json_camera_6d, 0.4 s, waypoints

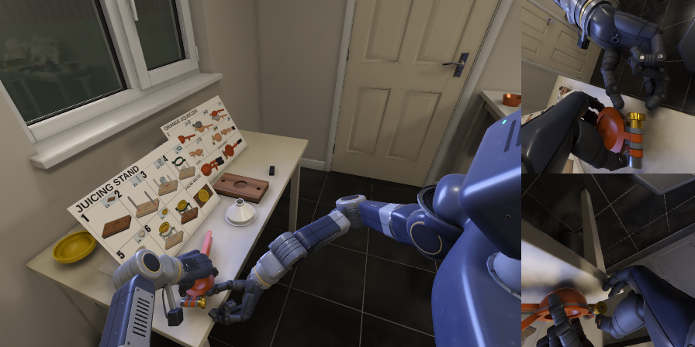R -119 325 646, -99 15 6, 16 98 9, 36, tips 15 23 124, 25 78 126, 6 71 126, -10 41 66, -21 39 60. L -166 298 696, -15 65 74, -81 35 -47, 52, tips 16 -1 125, 15 -91 126, 7 -45 63, -10 -43 56, -22 -41 51. Base. Camera 671, -3 -82 -57
{"right": {"position": [-0.119, 0.325, 0.646], "rotation": [0.043, -0.100, 0.994, 0.155, 0.984, 0.093], "gripper": 0.036, "thumb": [0.015, 0.023, 0.124], "index": [0.025, 0.078, 0.126], "middle": [0.006, 0.071, 0.126], "ring": [-0.010, 0.041, 0.066], "little": [-0.021, 0.039, 0.060]}, "left": {"position": [-0.166, 0.298, 0.696], "rotation": [0.563, 0.673, -0.480, -0.813, 0.347, -0.468], "gripper": 0.052, "thumb": [0.016, -0.001, 0.125], "index": [0.015, -0.091, 0.126], "middle": [0.007, -0.045, 0.063], "ring": [-0.010, -0.043, 0.056], "little": [-0.022, -0.041, 0.051]}, "base": [0.000, 0.000, 0.000]}

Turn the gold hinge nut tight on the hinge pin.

{"right": {"position": [-0.136, 0.327, 0.646], "rotation": [0.046, -0.088, 0.995, 0.165, 0.983, 0.079], "gripper": 0.037, "thumb": [0.015, 0.022, 0.124], "index": [0.025, 0.079, 0.127], "middle": [0.006, 0.070, 0.126], "ring": [-0.010, 0.041, 0.066], "little": [-0.021, 0.039, 0.060]}, "left": {"position": [-0.166, 0.298, 0.696], "rotation": [0.564, 0.673, -0.479, -0.812, 0.348, -0.468], "gripper": 0.037, "thumb": [0.017, -0.034, 0.123], "index": [0.018, -0.059, 0.123], "middle": [0.007, -0.045, 0.063], "ring": [-0.011, -0.043, 0.056], "little": [-0.021, -0.042, 0.052]}, "base": [0.000, 0.000, -0.001]}
